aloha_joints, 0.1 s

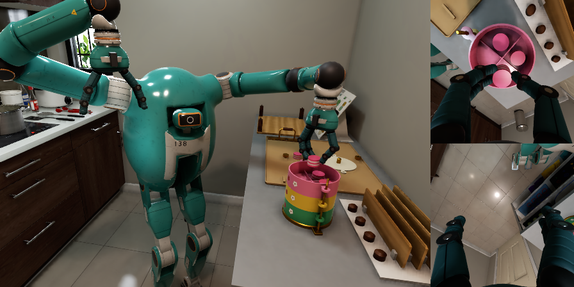R joints 109 95 -56 119 129 -113 -31, 288 -301 357, 0 0 -100, 0 100 0, 126, tips 0 -75 146, 12 74 147, -12 74 147. L joints 99 50 -70 69 -84 99 46, 563 193 209, 0 0 -100, 100 8 0, 26, tips 0 23 145, 12 -16 146, -12 -23 146. Torso joints 481. Base. Camera 989 -461 519, -77 53 -36, 56 83 3
[1.733, 0.872, -1.213, 1.207, -1.458, 1.731, 0.805, 0.20, 0.000, 0.023, 0.145, 0.012, -0.016, 0.146, -0.012, -0.023, 0.146, 1.900, 1.659, -0.975, 2.075, 2.243, -1.966, -0.542, 1.00, 0.000, -0.075, 0.146, 0.012, 0.074, 0.147, -0.012, 0.074, 0.147, 0.481, 0.000, 0.000, 0.000]

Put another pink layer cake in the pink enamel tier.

[1.738, 0.812, -1.220, 1.164, -1.472, 1.714, 0.819, 0.09, 0.000, 0.019, 0.144, 0.012, -0.012, 0.145, -0.012, -0.019, 0.146, 1.900, 1.657, -0.975, 2.075, 2.244, -1.965, -0.539, 1.00, 0.000, -0.075, 0.146, 0.012, 0.074, 0.147, -0.012, 0.074, 0.147, 0.481, 0.000, 0.000, 0.000]
